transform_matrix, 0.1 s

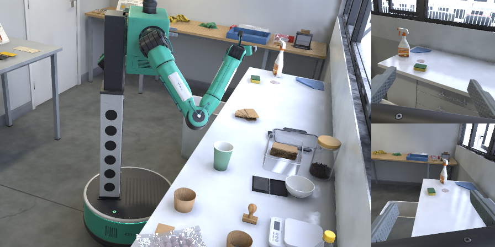R 555 -83 415, 42 90 -10, 89 -39 25, 110. L 255 553 327, 100 -5 -7, -6 -100 -8, 110. Base. Camera -22 -2030 920, 14 89 -44, 99 -11 10
right matrix: -0.190 0.885 0.425 0.555 0.194 -0.390 0.900 -0.083 0.962 0.253 -0.098 0.415; gripper: 0.110
left matrix: 0.068 -0.057 0.996 0.255 -0.079 -0.996 -0.052 0.553 0.995 -0.075 -0.072 0.327; gripper: 0.110
base: 0.000 0.000 0.000

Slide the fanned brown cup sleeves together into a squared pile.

right matrix: -0.089 0.861 0.500 0.557 0.243 -0.468 0.850 -0.085 0.966 0.197 -0.167 0.395
left matrix: 0.067 -0.057 0.996 0.255 -0.079 -0.996 -0.051 0.553 0.995 -0.076 -0.071 0.327
